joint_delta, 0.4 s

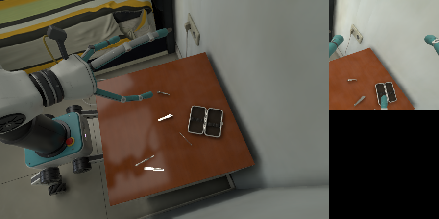R joints -13 11 -12 117 23 -42 70, 557 -126 326, 78 40 -48, 48 -87 4, 175, tips 0 -96 200, 83 48 200, -83 48 200. Torso joints 532. Base. Camera 557 -438 702, 3 40 -92, 95 -30 -10

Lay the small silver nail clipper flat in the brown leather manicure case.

R500496498500495498501500m500500500 B500503500
